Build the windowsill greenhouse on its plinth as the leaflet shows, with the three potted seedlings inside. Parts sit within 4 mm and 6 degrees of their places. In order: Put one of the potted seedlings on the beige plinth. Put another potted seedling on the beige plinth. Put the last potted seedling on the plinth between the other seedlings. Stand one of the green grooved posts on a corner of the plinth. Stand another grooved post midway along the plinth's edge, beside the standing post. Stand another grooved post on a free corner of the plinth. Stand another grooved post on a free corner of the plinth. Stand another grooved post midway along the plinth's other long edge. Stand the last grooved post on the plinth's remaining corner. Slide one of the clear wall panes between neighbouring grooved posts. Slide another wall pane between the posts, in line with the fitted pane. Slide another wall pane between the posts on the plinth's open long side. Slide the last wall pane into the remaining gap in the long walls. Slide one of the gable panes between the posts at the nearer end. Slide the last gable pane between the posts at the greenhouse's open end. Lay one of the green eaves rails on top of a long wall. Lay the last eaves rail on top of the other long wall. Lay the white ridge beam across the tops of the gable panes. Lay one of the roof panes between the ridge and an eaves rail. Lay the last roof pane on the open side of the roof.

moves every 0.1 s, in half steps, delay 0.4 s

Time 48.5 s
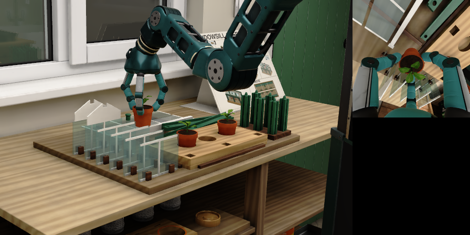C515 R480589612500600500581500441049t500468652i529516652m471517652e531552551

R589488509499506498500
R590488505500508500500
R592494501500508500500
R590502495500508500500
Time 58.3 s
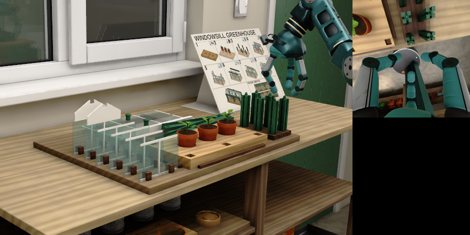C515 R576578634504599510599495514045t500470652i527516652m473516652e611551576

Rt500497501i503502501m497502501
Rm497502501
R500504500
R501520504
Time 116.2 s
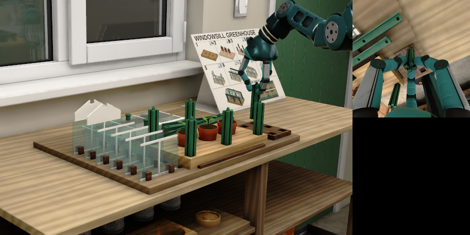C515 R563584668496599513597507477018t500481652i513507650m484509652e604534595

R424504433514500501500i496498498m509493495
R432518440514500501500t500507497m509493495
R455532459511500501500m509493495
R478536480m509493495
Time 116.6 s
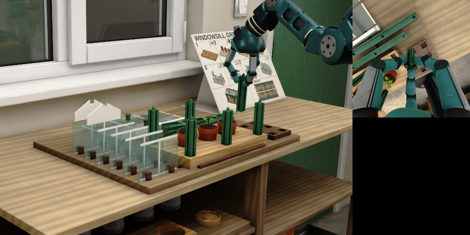C515 R549577656496597523597509478018t500481651i513507650m484509651e599541585

R492524494501500502500m509493495
R499508498m509493495
Ri497498499m509493495
Ri497498499m509493495
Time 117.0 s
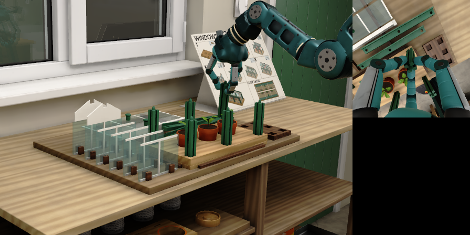C515 R537582645496595532597512479018t500481651i513507650m484509651e595548574

Rm509492495
R500502497500498497500i496497498m509492495
R502506493499498496500i496497498m509492495
R501506494i497497498m509492495
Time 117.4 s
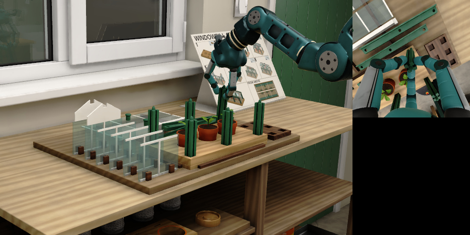C515 R536584645495595532597512479018t500481651i513508651m484509651e595548572

R500506497m509492495
R500504497502500499500m509492495
R501502494m509492495
R499500493m509492495
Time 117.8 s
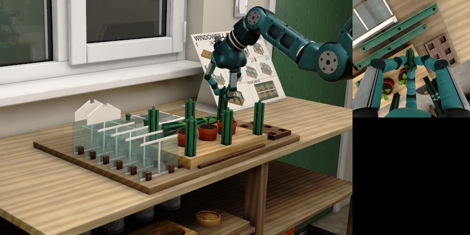C515 R536584644497595532597510480018t500481651i513508651m484509651e595549572

R500502497497500500500i497497499m509492495
R501502510487500500500i497498499m509492495
R501502523476500499500m509492495
R499504530470500499500t500508496m509492494
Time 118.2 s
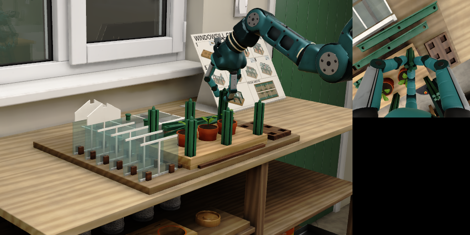C515 R536585643497595532597510480018t500481651i513507651m484509651e595549571

R499506530470500499500i497497498m510491494
R501504517482500500500i497497498m510491494
R501500504t500510495i495496497m511490493
Rt500508496i497497498m510491494
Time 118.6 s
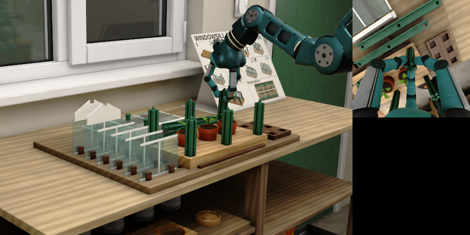C515 R536586646498598521597507479018t500481651i513508651m484509652e594545576

Ri498498499m509491495
Ri498498499m509491494
Ri498498499m509491494
R500502503i498498499m509491494
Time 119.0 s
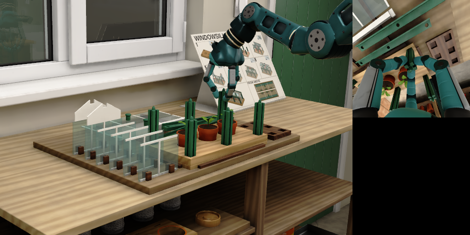C515 R536587649498600509597504478018t500482651i513507651m484509651e591538585

Ri498498499m509491495
Ri498498499m509491495
Ri498498499m509491495
Ri498498499m509491494
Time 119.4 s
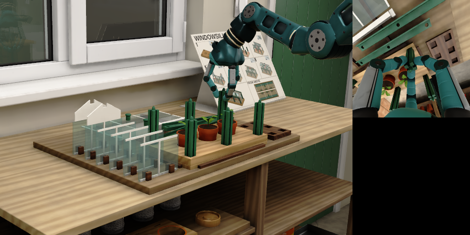C515 R536587648498599510597504478018t500481651i513508651m484509651e591538585

Ri498498499m509491494
R500504503i498498499m509491494
R500512503i498498499m509491494
R501514502i498498499m509491494
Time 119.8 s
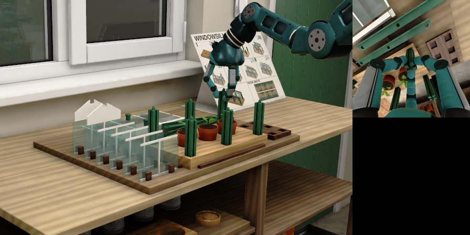C515 R536587649498599510597504478018t500481651i513508651m484509652e591538585

R500512500i498498499m509491495
R500508500i498498499m509491495
Ri498498499m509491495
Ri498498499m509491494
Ri498498499m509491494
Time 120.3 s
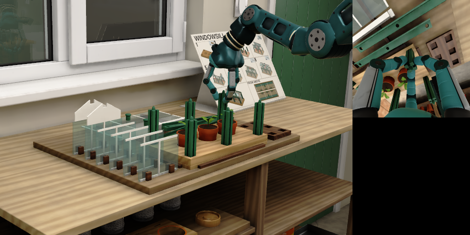C515 R536589649498599510597504478018t500481651i513508651m484509651e591538585

Ri498498499m509491494
Ri498498499m509491495
Ri498498499m509491495
Ri498498499m509491495
Ri498498499m509491494
Ri498498499m509491494
